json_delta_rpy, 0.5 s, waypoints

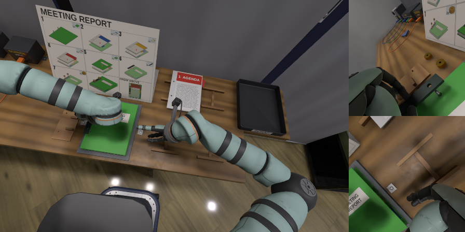R 397 -79 118, 0 94 -34, 0 -34 -94, 81, tips 13 -10 103, 18 89 104, 3 90 105. L 437 138 54, 7 8 -99, -1 -100 -8, 7, tips 15 -25 91, 15 -51 92, 5 -37 53. Base. Camera 212 -136 679, 43 -5 -90, 12 -99 12

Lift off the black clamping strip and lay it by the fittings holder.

{"right": {"position": {"x": -0.1, "y": 0.0, "z": 0.0}, "rotation": {"roll": -0.1, "pitch": 0.0, "yaw": 0.0}, "thumb": {"thumb_x": -0.1, "thumb_y": 0.1, "thumb_z": 0.0}, "index": {"index_x": 0.0, "index_y": -0.1, "index_z": 0.0}, "middle": {"middle_x": 0.0, "middle_y": -0.1, "middle_z": 0.0}}, "left": {"position": {"x": -7.8, "y": 47.5, "z": 0.3}, "rotation": {"roll": 0.0, "pitch": -0.4, "yaw": 0.5}, "grip": 0.00, "thumb": {"thumb_x": 0.8, "thumb_y": -7.1, "thumb_z": -2.9}, "index": {"index_x": 2.1, "index_y": 7.4, "index_z": -3.5}, "middle": {"middle_x": 0.0, "middle_y": 0.0, "middle_z": -0.1}}}
